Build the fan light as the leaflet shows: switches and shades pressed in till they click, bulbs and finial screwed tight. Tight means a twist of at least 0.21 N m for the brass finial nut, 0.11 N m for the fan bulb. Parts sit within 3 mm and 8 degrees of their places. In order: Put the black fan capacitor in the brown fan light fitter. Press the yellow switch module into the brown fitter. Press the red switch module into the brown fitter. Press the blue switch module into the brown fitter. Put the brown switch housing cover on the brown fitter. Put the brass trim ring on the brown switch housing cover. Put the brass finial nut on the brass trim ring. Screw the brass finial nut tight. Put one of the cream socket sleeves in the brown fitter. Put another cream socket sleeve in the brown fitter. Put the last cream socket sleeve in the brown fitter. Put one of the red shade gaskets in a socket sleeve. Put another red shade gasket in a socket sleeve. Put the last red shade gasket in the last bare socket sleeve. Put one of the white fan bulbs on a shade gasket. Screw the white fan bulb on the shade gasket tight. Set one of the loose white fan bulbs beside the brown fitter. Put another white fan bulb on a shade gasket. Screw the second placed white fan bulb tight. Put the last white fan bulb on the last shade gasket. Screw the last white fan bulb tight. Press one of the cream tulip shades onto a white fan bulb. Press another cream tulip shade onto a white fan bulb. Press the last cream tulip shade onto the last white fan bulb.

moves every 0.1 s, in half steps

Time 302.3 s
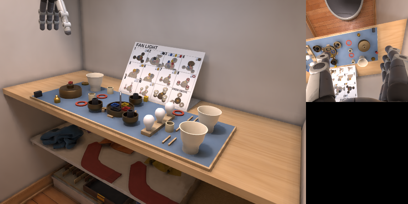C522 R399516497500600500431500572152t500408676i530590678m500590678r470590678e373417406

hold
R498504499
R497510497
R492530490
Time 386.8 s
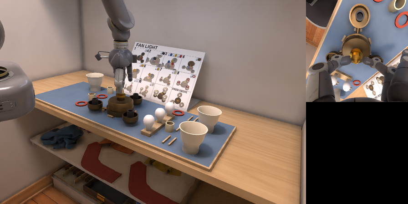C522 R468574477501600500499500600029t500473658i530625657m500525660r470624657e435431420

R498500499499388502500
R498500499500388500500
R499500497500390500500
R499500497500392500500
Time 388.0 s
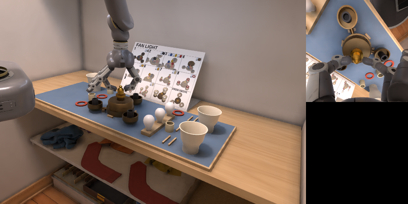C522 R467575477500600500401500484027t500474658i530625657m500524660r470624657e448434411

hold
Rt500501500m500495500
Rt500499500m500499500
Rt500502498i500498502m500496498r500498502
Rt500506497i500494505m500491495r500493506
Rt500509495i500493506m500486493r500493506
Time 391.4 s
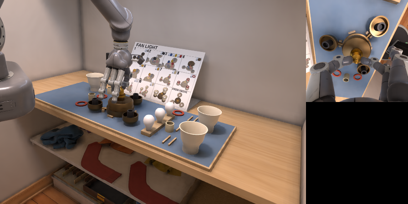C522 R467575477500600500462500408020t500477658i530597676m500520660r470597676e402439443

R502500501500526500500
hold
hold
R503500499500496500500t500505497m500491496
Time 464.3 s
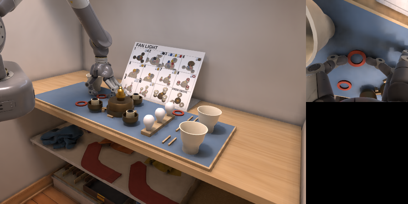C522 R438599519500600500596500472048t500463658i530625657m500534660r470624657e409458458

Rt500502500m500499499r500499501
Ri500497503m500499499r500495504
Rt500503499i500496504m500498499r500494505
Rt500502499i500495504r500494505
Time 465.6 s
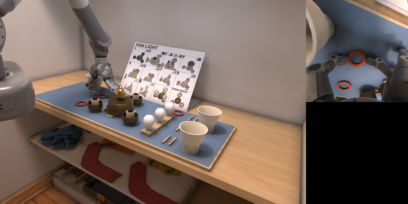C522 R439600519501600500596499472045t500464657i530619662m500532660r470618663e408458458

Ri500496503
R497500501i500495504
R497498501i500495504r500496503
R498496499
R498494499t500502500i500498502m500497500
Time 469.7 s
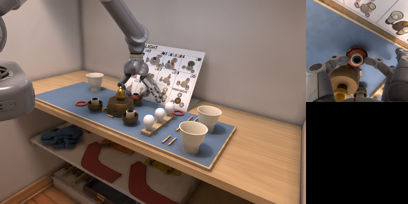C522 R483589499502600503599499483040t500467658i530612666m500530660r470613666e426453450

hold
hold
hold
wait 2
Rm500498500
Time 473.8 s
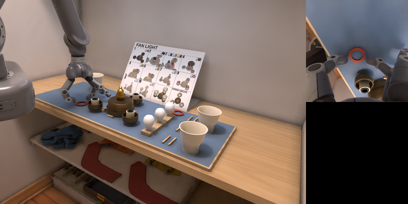C522 R420595492500600500580500560048t500463659i530622660m500534661r470624657e402441445

R499510502
R499520502
R499520502
R500516500
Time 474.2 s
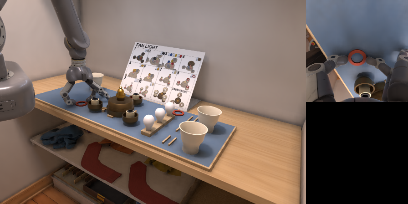C522 R420598492500600500580500560048t500463659i530622660m500534661r470624657e402443447

R501512498
R500506500
Rm500501500
Rt500499500
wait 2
Rt500504499i500503497
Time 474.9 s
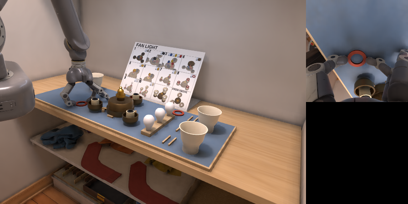C522 R420599492501600500580500560048t500463658i530622660m500534660r470624657e403444447

hold
Rt500499500
R500502500t500499500i500502498m500497499r500499502
Ri500499500r500497503
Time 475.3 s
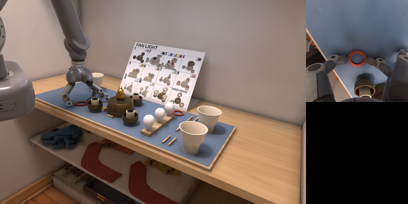C522 R420600492501600500580500560047t500464658i530621661m500534660r470624657e403444448

R500504500i500499501r500495505
Rt500501501i500499501r500493506
Rr500494505
Rt500501500r500497502
Rr500497502
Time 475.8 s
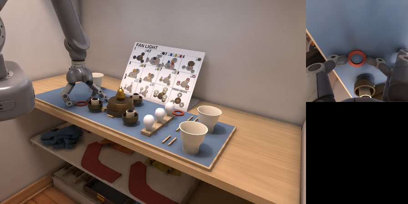C522 R420599492501600500580499560046t500464658i530620662m500533659r470619662e403444448

Ri500498501r500496503
Rr500495504
R498504499499500502500r500495504
Ri500495504
R498502499i500494504r500496503
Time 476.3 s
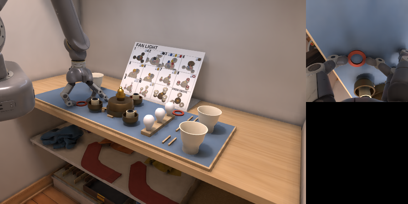C522 R420600492501600500580499560046t500464658i530619662m500533659r470618663e403444448

R499500497r500497502
R499498497m500499500
R499498497m500498500r500497502
R500494500r500497502
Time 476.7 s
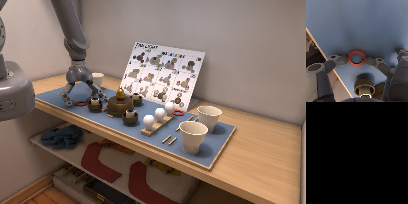C522 R420599492501600500580499560044t500464658i530615664m500532659r470616664e403443447

R500488500i500498502r500497502
R503470499501498503500t500501500
R507446494503496503500
R517430486504488506500
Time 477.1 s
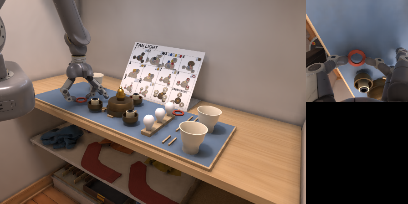C522 R420592492499600501579500561044t500464658i530613666m500532660r470613666e404438442

R535426472508478510500e535448434
R549440465512470517500e547458436
R552468463512468521500e561480453
R552490464511466523500e569496470
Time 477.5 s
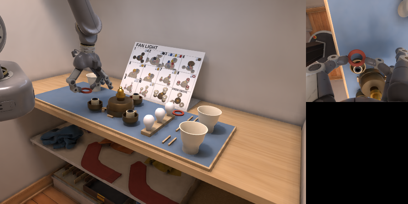C522 R429579485487599508564502577044t500465658i530613666m500531660r470613666e414430429

R551502466511466523500e574508483
R552516464510468522500
R546522468507474519500
R528518482505484513500t500503500m500497500
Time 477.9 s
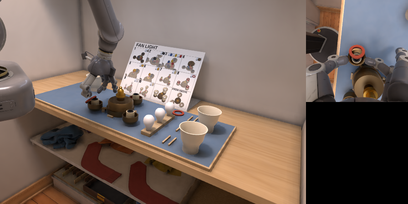C522 R440582478470595510543504590043t500465658i530613666m500531660r470613666e430433427

R510508492501492507500i500512491m500499501r500512491
R503502497t500503500i500509493m500498500r500509494
Rt500505500i500509493m500497500r500509493
Rt500502499i500502498r500502498
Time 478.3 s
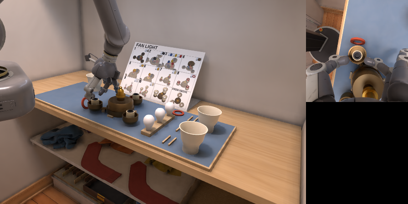C522 R441583477467594509540505592037t500468658i530621660m500529660r470623659e434435427

Rt500501500i500504496m500499500r500502498
Ri500502498m500499500
Rt500502500
Rt500501499i500498502m500498499r500502498
Rt500500499i500501500m500500501r500503497
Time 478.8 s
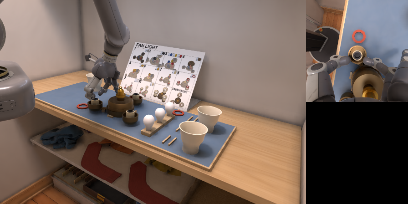C522 R441583477467594509540505592033t500470658i530625657m500527660r470622660e434435427

Rt500501500r500504496
hold
hold
Rr500503497
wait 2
Rr500503497
hold
Rr500503497
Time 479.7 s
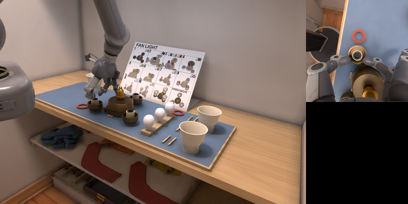C522 R441583477467594509540505592033t500471658i530624658m500527661r470619662e434435427

Rr500503497
Rr500503497
Rr500503497
Rr500503497
hold
Rr500505496
R498500499t500496500m500504499
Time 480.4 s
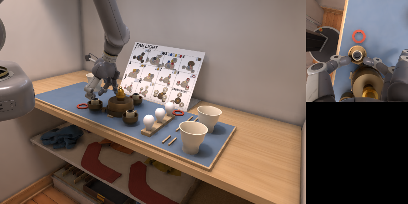C522 R441583477467594509540505592033t500471658i530624658m500527661r470616664e434435427

R493500501500500496500t500492501m500508500
R484500506498500490500r500505496
R464502516494500480500r500504496e452488513
R444506527490498469500e429486520
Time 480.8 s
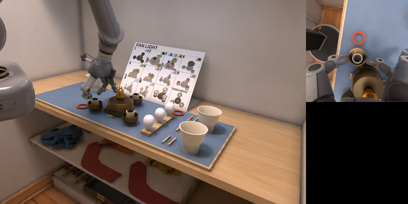C522 R437583478474596507540504591047t500464658i530624658m500534660r470622660e428433428

R438518529491498467500r500504496e421496532
R442528526492500470500r500503497e418508544
R455536521494500475500e428518546
R471540515495498482500e449524543
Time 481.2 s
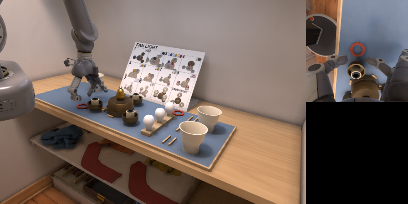C522 R426588483494600502541501591048t500463659i530624658m500535660r470620661e412434436

R486536507498498490500r500503497
R497524503
R501510498r500503497
Rr500503497
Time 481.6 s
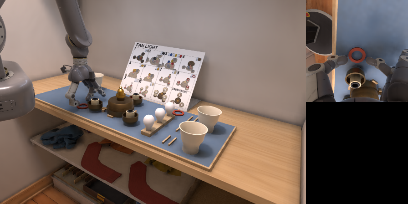C522 R424595485500600500540500592048t500463659i530624658m500535660r470618662e408438441

Rr500506494
R500500500
hold
hold
R500510500
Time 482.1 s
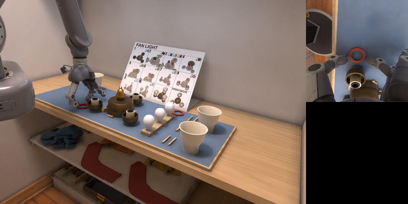C522 R424595485500600500540500592048t500463659i530624658m500535660r470619662e408438441

R500520500
R502520501
R502516501
R500512500
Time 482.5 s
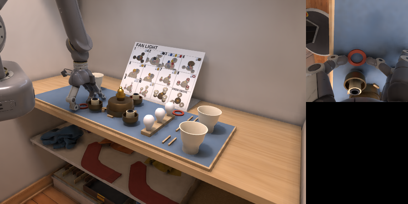C522 R424599485500600500540500592048t500463659i530624658m500535660r470619662e409441444

hold
R498502499r500506494
Rr500507494
Rr500507493
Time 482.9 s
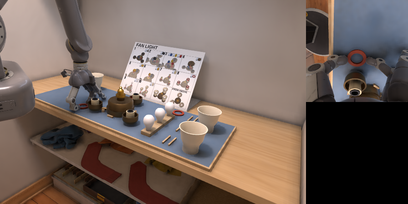C522 R424599485500600500540500592048t500463658i530624658m500535660r470620661e410441444

Rm500501501r500504496
Rt500503500m500496500r500502498
Rt500504500m500495500
hold
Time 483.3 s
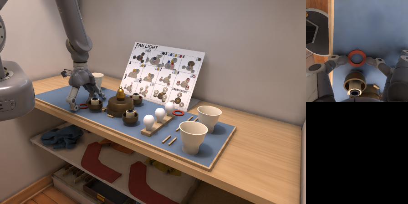C522 R424599485500600500540500592044t500465659i530624658m500533660r470622660e410441444

R500502500t500499500m500499499
Rt500499500i500498501m500498499r500501499
R500504500t500500499i500496503m500497499r500499501
Ri500496503r500498502
Ri500499501m500498500
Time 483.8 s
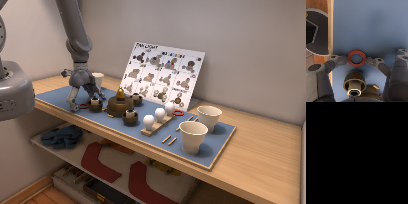C522 R424600485500600500540500592044t500464658i530619662m500531660r470620661e410441444

Rr500498501
Rr500498501
Rr500498501
Ri500499501r500494504
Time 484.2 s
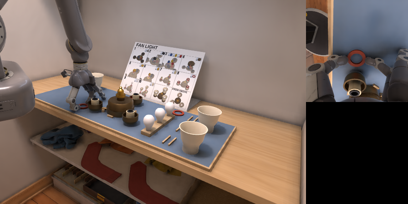C522 R424600485500600501540499592044t500464658i530619662m500531660r470617663e410441444

hold
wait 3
R499500497
R499496497
R498494499r500496503
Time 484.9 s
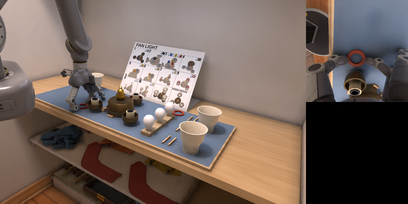C522 R424599485500600501540499592043t500464658i530619662m500531660r470616664e409441444

R500490500
R502482501t500501500m500499500
R505460498499502502500
R510440493502500505500t500503500i500504497r500507495
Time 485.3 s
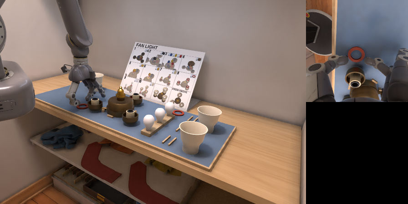C522 R424592485499600501540500591042t500465658i530618663m500530660r470613666e409438441

R510456493502500505500i500506494m500499500r500511491
R505486498t500503500i500504497m500498500r500506495
Rt500501500i500505495m500499500r500506495
Rt500501500i500504496m500499500r500503498
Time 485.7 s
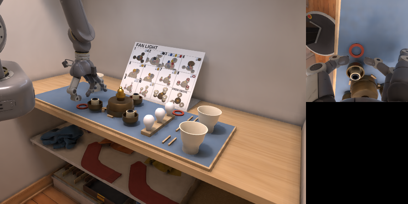C522 R425589484497600501540500591038t500467658i530622659m500529660r470623658e411434436

Rt500502500i500500499m500498500r500499502
Rt500504500i500502498r500501499
Rt500502499i500499501m500498499r500499501
Rt500502500i500502499m500499500r500502498
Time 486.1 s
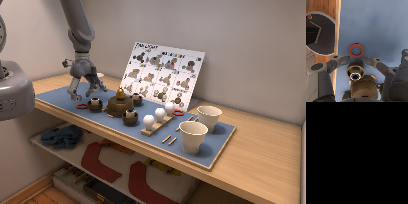C522 R425589484497600501540500591034t500470658i530624658m500527660r470622660e411434436

Ri500499501m500498500r500502498
Rt500499501i500501499m500501501r500503497
Rt500501500i500498502m500498500r500501499
Rt500499500i500502499m500502501r500505496
R500502500t500493500m500509501
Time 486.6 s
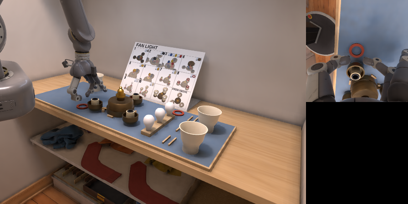C522 R425589484497600501540500591032t500470658i530624658m500526660r470621660e411434436

R498508499r500503497
R496516500499500497500
R493526501i500502498
R492526503499500497500
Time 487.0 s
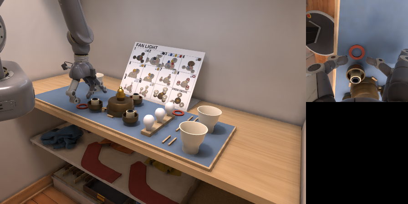C522 R424592484498600501540500591048t500464658i530623658m500535661r470624657e410436439

R496518500499500497500
R498508499
hold
hold
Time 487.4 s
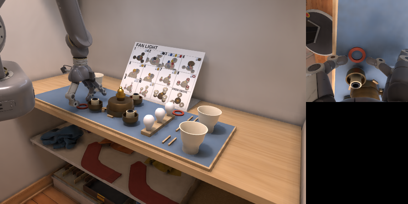C522 R424595484500600500540500591048t500463658i530623659m500535661r470624657e409438441

R500500500
R498508499
R496518498
R498520499
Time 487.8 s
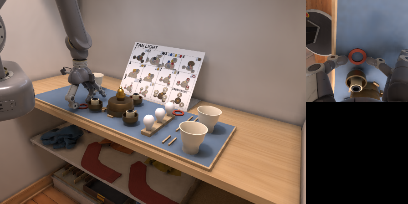C522 R423597484500600500540500591048t500463658i530623659m500535661r470624657e409439442

R500516500
R500512500
R500508500
hold
hold
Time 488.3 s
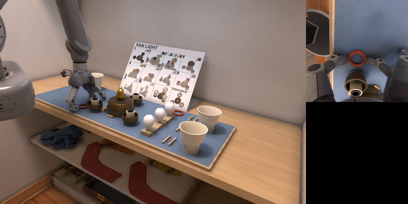C522 R423599485500600500540500591048t500463658i530623659m500534660r470624657e410441444

R499504497m500501501
R499504497498500499500t500499501
hold
Rm500501502
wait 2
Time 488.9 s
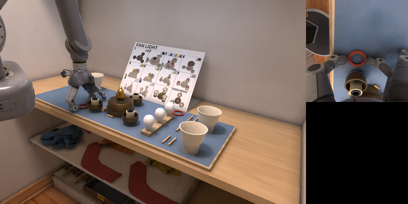C522 R423599485500600500541500591048t500463658i530623659m500534660r470624657e409441444

R498506499t500504500i500502498m500495500
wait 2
R499506497t500499500m500499500
Rt500499500i500501499m500497499r500497503
Ri500499501r500494505
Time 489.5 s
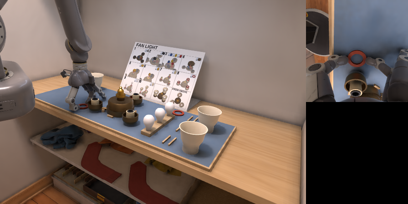C522 R423600485500600500541500591045t500465658i530621660m500533659r470623658e409441444

Ri500498502r500493506
Ri500498502m500498500
Rr500495504
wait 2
Ri500498501
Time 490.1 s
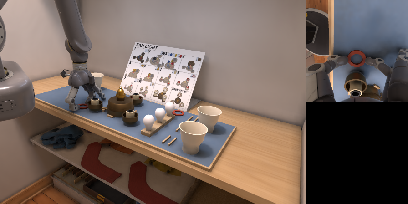C522 R423600485500600500541499591044t500464658i530620661m500532659r470619662e409441444

Rt500501500
hold
hold
R499506497
hold
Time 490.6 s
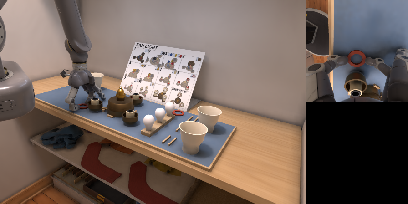C522 R423600485501600501541499591044t500464658i530617663m500532659r470618663e409441444

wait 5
R499504497
R499502497
Rr500497502
Ri500501499
R499502497r500497502
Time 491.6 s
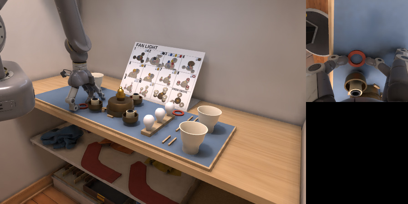C522 R423599485501600501541499591044t500465658i530617664m500532659r470617663e409441444

Rr500496503
hold
hold
Rt500502500m500497500
hold
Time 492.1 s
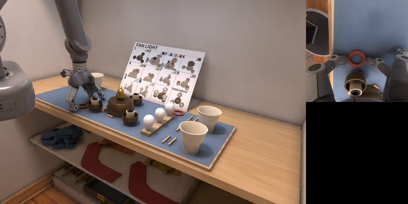C522 R423599485501600501541499591044t500465658i530617664m500532659r470616664e409441444

hold
Rt500502500
Rm500497499
hold
Rt500502499m500496499
Ri500501500r500495503
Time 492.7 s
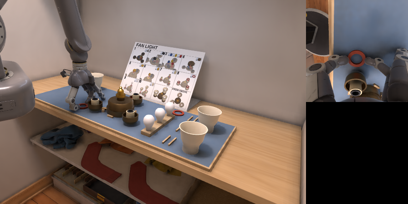C522 R423599485501600501541499591041t500466658i530617664m500531660r470616664e409441444

R499502497t500503499
Ri500499500m500496499r500494504
Ri500497502r500494504
R499502497t500502500i500495504
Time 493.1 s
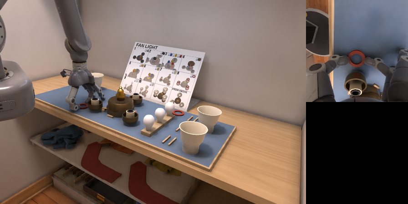C522 R423599485501600501540499591040t500467657i530617663m500529660r470615664e409441444

Ri500493505r500494504
Ri500495504
Rt500503500i500497502
hold
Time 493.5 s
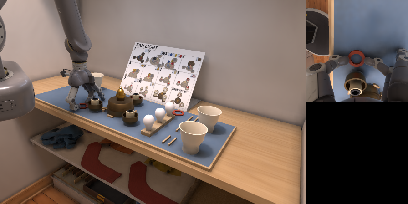C522 R424599485501600501540499591039t500467658i530615665m500529660r470614665e409441444

R500502496
R499500497i500496502m500496499
R499498497
R499494497t500502499i500495503
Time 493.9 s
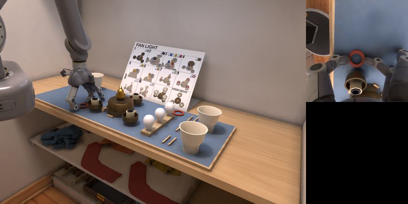C522 R423599485501600501540499591038t500468658i530613666m500528660r470612666e409440444

R499492497
R498490499
R500492500
R500494500
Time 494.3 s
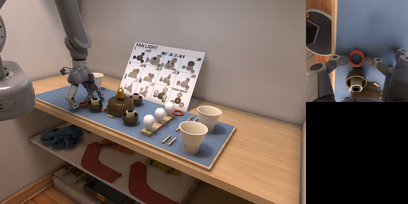C522 R423597484500600500540500591037t500468658i530610668m500528660r470609668e408439442

hold
hold
hold
R500494500
R503482499
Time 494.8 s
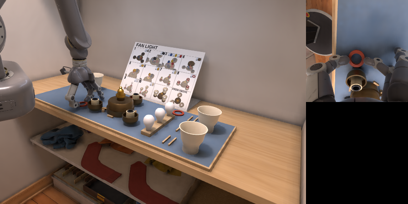C522 R423596484500600500540500591037t500468658i530610668m500528660r470609668e408439442

R508460497501500503500
R517442492503500508500
R534440483505500518500e546464442
R552448478507500528500e562476447
